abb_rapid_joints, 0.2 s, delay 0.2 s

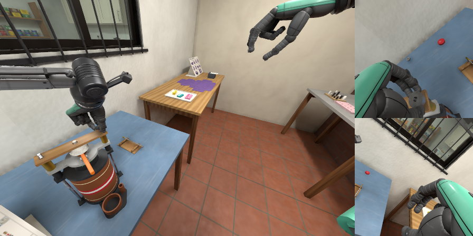R joints 89 82 -29 96 111 -86 -12, 433 -375 548, 28 20 -94, 77 54 35, 30, tips 15 24 124, 24 69 126, 6 69 125, -10 40 66, -22 39 59. L joints 126 31 -110 104 76 -92 110, 535 115 299, 3 -1 -100, -76 -65 -2, 20, tips 15 -29 124, 23 -64 125, 5 -64 125, -10 -43 56, -22 -42 51. Torso joints 239. Base. Head -19 27. Camera 144 -29 570, 78 -29 -56, -32 -95 4
T_ROB_R: MoveAbsJ [88.9,81.7,-29.2,95.6,111.4,-86.5,-11.6], vmax, fine, tool0;
T_ROB_R: g_MoveTo 30.4;
T_ROB_R: Set_thumb [15.0,23.9,124.3];
T_ROB_R: Set_index [23.6,69.1,125.6];
T_ROB_R: Set_middle [6.4,69.3,125.2];
T_ROB_R: Set_ring [-10.0,40.1,66.0];
T_ROB_R: Set_little [-21.5,39.0,59.4];
T_ROB_L: MoveAbsJ [125.6,31.0,-109.7,103.7,75.7,-92.0,110.3], vmax, fine, tool0;
T_ROB_L: g_MoveTo 20.0;
T_ROB_L: Set_thumb [15.1,-29.0,124.1];
T_ROB_L: Set_index [23.4,-64.1,125.3];
T_ROB_L: Set_middle [4.9,-63.8,124.6];
T_ROB_L: Set_ring [-10.4,-43.2,55.8];
T_ROB_L: Set_little [-22.2,-42.2,50.8];
Set_torso [239.4];
Set_base [0.0,0.0,0.0];
Set_head [-18.7,27.2];

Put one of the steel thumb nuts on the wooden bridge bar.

T_ROB_R: MoveAbsJ [88.8,81.6,-29.3,95.6,111.3,-86.4,-11.6], vmax, fine, tool0;
T_ROB_R: Set_thumb [15.1,23.6,124.3];
T_ROB_R: Set_index [23.5,69.7,125.6];
T_ROB_R: Set_middle [6.4,69.1,125.2];
T_ROB_R: Set_ring [-10.1,40.4,65.4];
T_ROB_R: Set_little [-21.4,39.3,59.5];
T_ROB_L: MoveAbsJ [125.3,41.7,-109.1,110.8,71.1,-75.4,84.6], vmax, fine, tool0;
T_ROB_L: g_MoveTo 5.3;
T_ROB_L: Set_thumb [16.1,-52.0,116.1];
T_ROB_L: Set_index [21.5,-51.0,121.3];
T_ROB_L: Set_middle [6.0,-54.0,120.7];
T_ROB_L: Set_ring [-10.2,-42.7,55.8];
T_ROB_L: Set_little [-21.8,-42.2,51.0];
Set_base [-0.1,0.1,0.0];
